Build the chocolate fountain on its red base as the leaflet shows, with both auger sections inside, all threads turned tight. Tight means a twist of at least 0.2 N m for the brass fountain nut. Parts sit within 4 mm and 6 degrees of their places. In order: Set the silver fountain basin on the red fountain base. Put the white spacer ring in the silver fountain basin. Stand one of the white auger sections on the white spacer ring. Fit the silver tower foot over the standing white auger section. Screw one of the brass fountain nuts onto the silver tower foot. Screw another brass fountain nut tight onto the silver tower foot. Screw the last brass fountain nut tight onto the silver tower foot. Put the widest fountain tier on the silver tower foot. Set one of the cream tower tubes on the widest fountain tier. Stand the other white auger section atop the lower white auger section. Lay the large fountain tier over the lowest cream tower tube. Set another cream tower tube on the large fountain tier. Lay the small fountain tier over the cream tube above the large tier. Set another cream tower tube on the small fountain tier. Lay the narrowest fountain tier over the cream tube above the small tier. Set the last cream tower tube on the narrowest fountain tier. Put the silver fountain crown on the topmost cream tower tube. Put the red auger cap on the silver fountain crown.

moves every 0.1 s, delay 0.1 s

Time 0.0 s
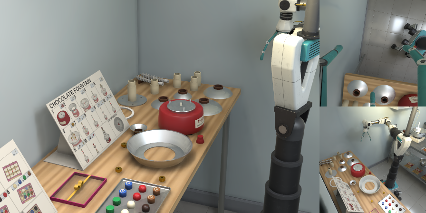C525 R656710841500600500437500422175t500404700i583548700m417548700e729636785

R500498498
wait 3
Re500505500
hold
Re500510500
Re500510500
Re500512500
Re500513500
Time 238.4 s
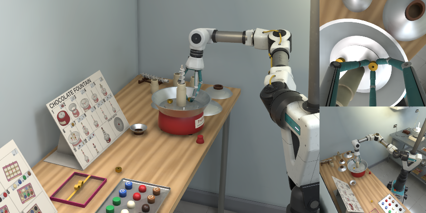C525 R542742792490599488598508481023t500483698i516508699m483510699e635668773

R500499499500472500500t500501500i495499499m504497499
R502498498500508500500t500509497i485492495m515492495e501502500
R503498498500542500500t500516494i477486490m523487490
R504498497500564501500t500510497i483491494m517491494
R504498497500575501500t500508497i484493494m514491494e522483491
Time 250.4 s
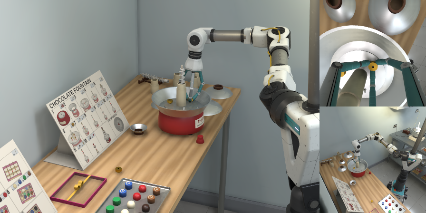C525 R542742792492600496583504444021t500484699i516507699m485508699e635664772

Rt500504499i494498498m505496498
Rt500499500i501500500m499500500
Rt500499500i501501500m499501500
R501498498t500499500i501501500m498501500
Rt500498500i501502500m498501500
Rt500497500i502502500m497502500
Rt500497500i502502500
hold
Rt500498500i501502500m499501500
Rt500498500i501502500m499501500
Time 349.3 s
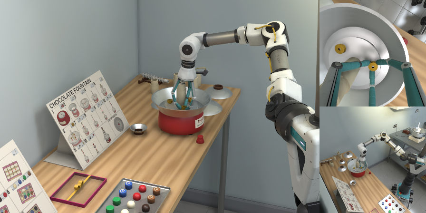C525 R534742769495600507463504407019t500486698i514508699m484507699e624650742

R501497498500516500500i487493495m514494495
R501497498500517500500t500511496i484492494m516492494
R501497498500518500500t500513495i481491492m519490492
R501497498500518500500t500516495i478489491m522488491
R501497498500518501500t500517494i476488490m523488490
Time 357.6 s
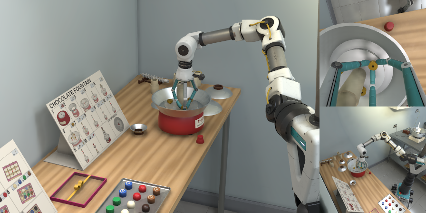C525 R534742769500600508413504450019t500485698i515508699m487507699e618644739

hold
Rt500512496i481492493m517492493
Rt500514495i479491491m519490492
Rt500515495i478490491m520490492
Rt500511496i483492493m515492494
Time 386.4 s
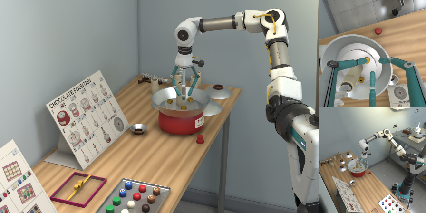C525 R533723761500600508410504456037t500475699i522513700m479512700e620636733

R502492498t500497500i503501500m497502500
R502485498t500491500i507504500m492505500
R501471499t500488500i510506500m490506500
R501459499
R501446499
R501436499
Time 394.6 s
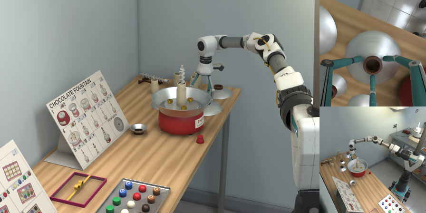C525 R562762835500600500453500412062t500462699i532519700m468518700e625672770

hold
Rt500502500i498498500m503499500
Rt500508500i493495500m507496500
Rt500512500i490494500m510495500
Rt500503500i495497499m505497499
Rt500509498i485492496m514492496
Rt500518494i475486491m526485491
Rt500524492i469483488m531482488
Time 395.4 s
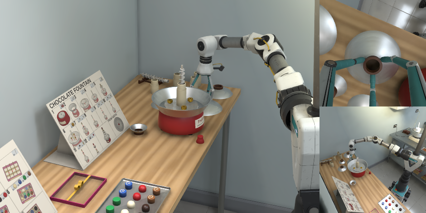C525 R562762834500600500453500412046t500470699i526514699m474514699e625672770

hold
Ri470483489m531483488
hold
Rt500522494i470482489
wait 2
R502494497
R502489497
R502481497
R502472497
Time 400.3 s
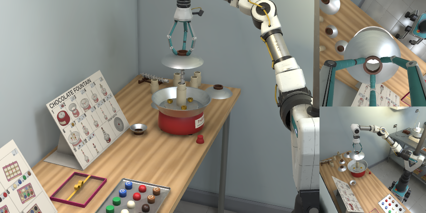C525 R531682783500600500478500402045t500472698i525514699m475514699e612630746

R501518499
R501525499
R501531499
R501537498
R501541498
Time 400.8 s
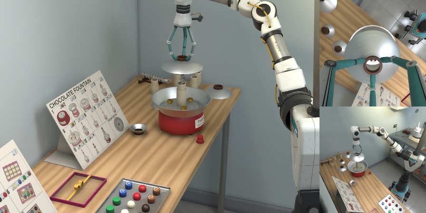C525 R531689783500600498478499402045t500472698i525514699m475514699e613632748

R501546498
R502549498
R502547498
R502540498
R501530498
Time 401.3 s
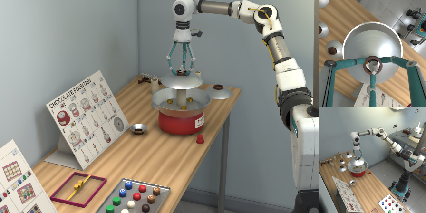C525 R531707783500600498478499402045t500472698i525514699m475514699e616637752

R501520498
R501512498
R501507498
hold
hold
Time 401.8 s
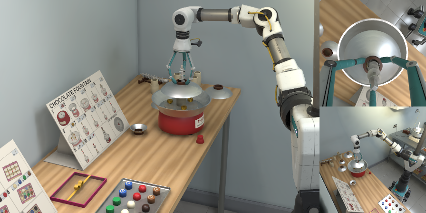C525 R531717783500600498478498402045t500472698i525514699m475514699e617639755

hold
R502498499
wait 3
R501500498
R501503498
R502507498
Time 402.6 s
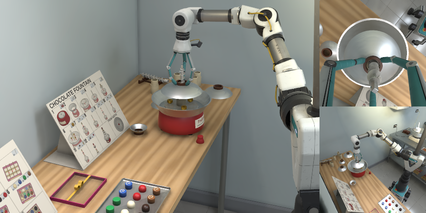C525 R531717783500600498478498402045t500472698i525514699m475515699e617640755

R502510498
R502510499i469484489m530481488
R502508499
R501505499
R501502498
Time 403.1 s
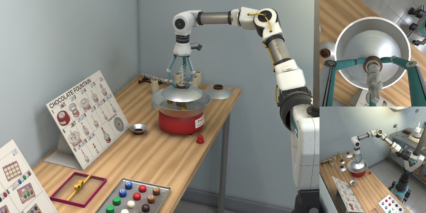C525 R531721783500600498478498402045t500472698i525515699m475514699e618641756

hold
hold
hold
Rt500516496i477486493m524486492
Rt500505499i492495498m508495498
Rt500499500i501500500m499500500
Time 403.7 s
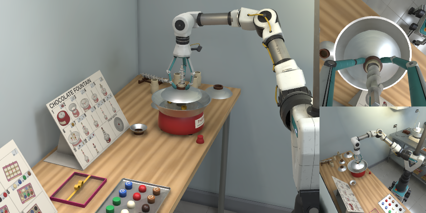C525 R531722783500600498478498402045t500472698i525515699m475514699e617641756

Rt500499500i501501500m499500500
Rt500499500i501501500m498501500
Rt500498500i501501500
Rt500495500i505503500m495503500
Rt500494500
R502499499t500496501
hold
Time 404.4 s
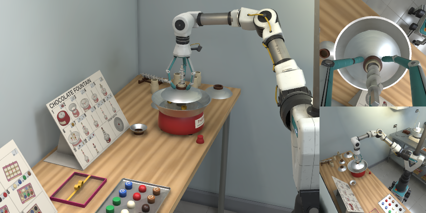C525 R531722783500600498478498402058t500465698i531518699m469517699e617641756

hold
hold
R501493498
R501485498
R501471498
R501460498
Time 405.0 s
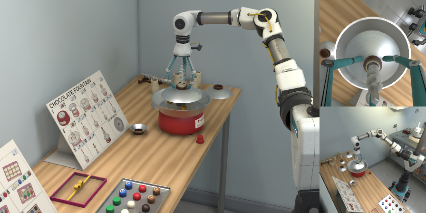C525 R531720783500600498478498402061t500463699i532518699m468518699e618641756

R501450499
R501446498
R501444498
R501447498
R501455498
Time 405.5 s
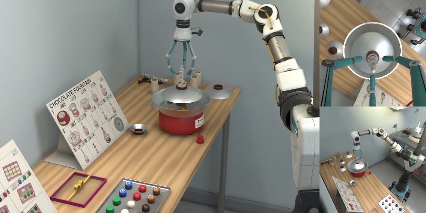C525 R531702783500600498478498402061t500463699i532518699m468518699e616635751

R501466498
R501479498
hold
hold
hold
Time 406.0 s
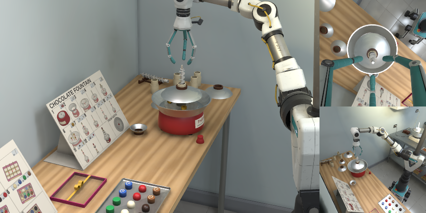C525 R531691783500600498478498402061t500463699i532518699m468518699e614632748

hold
R502493496
R503487492
R503478483
R504469472
R505462460e504487489
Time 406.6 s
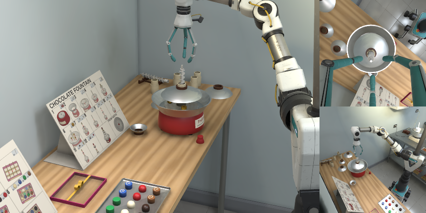C525 R532688781500600498478498402061t500463699i532518699m468518699e614631747

R506457452e506484486
R506458450
R507462452
R505470461
R505478471
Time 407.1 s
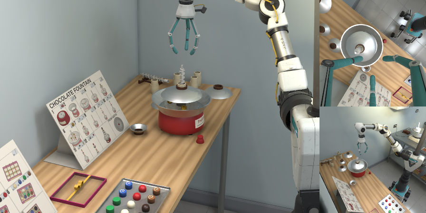C525 R533673764500600499478499402061t500463699i532518699m468518699e618623741

R503487483
R502493491
hold
hold
hold
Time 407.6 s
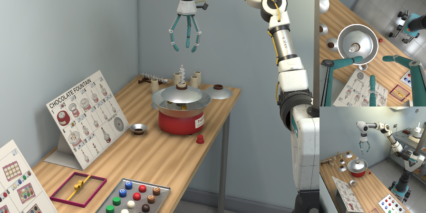C525 R534669758500600498478498402061t500463699i532518699m468518699e619621738

B500499500
B503495498
B509487494
B516477490
B521467486
B526459483
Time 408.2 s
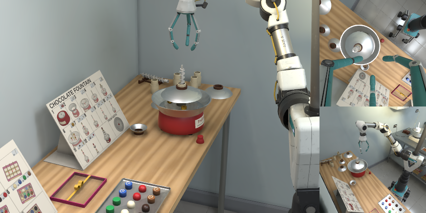C525 R533668764500600499477499403061t500463699i532518699m468518699e617621744

B531453480
B535448478
B536445476
B537444476
B537444476
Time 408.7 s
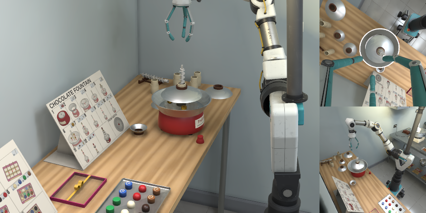C525 R530669800500600498470498405061t500463699i532518699m468518699e612621772

B536445476
B534448477
B531454480
B526461483
B521468486
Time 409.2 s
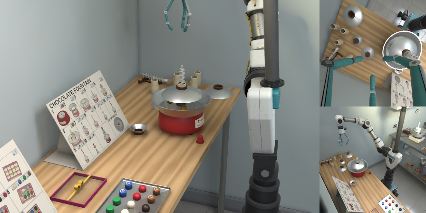C525 R529669839500600498462498408061t500463699i532518699m468518699e609621803

B516477490
B509487494
hold
hold
hold
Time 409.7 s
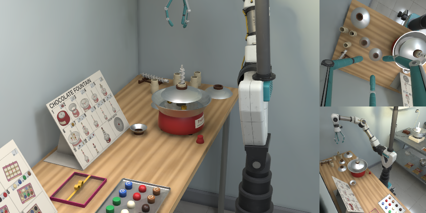C525 R530669853500600498459498409061t500463699i532518699m468518699e609620814

hold
hold
hold
hold
hold
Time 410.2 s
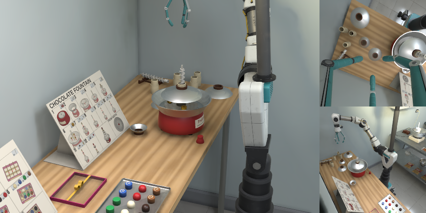C525 R530669852500600498459498409061t500463699i532518699m468518699e608621815

hold
hold
R499504501500502500500
R496512504500505500500
R490525509500509500500
R485537514500513500500e488517517
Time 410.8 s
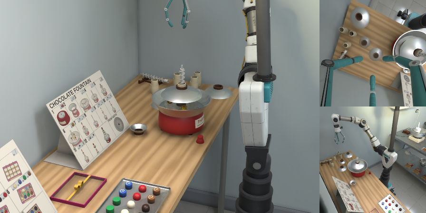C525 R529671853500600498456498410061t500463699i532518699m468518699e608621815

R480549520501517500500e484523523
R476559524501521500500e480527525
R474564527501523500500
R473567527501524500500
R472567528501524500500
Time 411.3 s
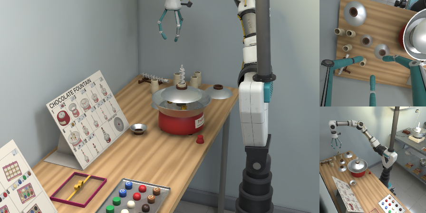C525 R520691862500600499436499423061t500463699i532518699m468518699e602628822

R472568528501525501500
R472568528501525501500
R473568528501525501500
R473568528501524500500
R473567527501524500500
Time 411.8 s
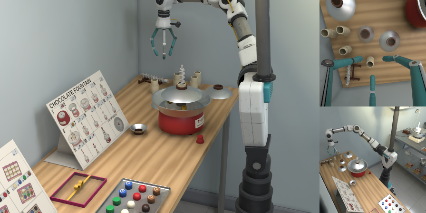C525 R509718873500600499414500448061t500463699i532518699m468518699e589637827

R475562525501522501500
R478555522501520501500
R483543517501515501500
R488531512501511501500
R493518506
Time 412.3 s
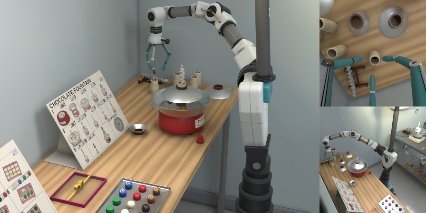C525 R500740883501600499404501473061t500463699i532518699m468518699e574651830

R497507502501504501500
hold
hold
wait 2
R501503496
R501508494
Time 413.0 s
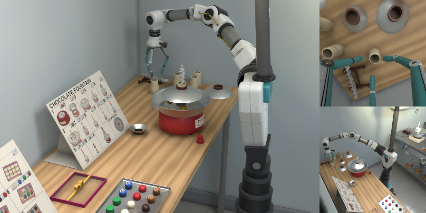C525 R498744884500600500403500477061t500463699i532518699m468518699e571655831

R501518493
R500526492
R501533493
R501536495
R501534496
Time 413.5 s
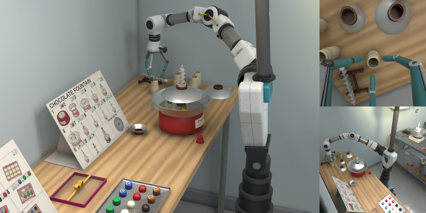C525 R498751883500600500403500477061t500463699i532518699m468518699e571656831

R501528498
R501519498
R501511498
R501505498
R501502498
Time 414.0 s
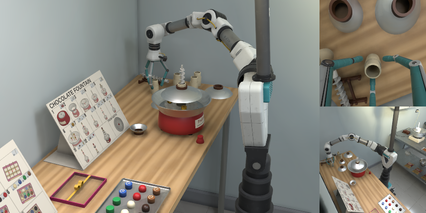C525 R498762882500600500403500477061t500463699i532518699m468518699e570660833

hold
hold
hold
Rt500503500i498499500m502499500
Rt500508500i493496500m507496500
Rt500512500i490494500m510495500
